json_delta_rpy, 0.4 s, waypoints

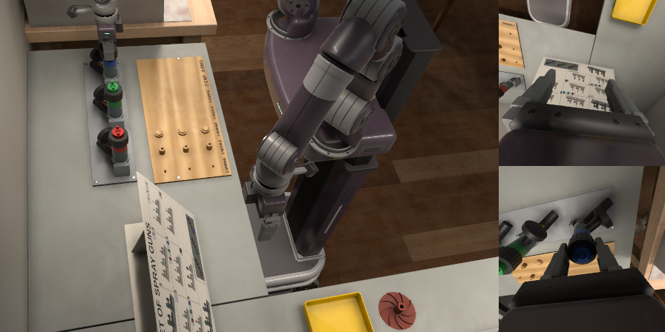R 546 -343 161, 0 -1 -100, -1 -100 1, 50. L 283 364 358, 0 1 -100, 0 100 1, 94. Base. Camera 563 840 1315, -25 -51 -82, -96 22 15

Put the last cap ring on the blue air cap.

{"right": {"position": {"x": 0.6, "y": 0.4, "z": 1.6}, "rotation": {"roll": 0.0, "pitch": 0.1, "yaw": 32.4}, "grip": 0.66}, "left": {"position": {"x": 0.0, "y": 0.3, "z": 0.0}, "rotation": {"roll": -0.1, "pitch": 0.0, "yaw": 0.0}}, "base": {"forward": -0.2, "left": -0.2, "turn_left": 0.0}}
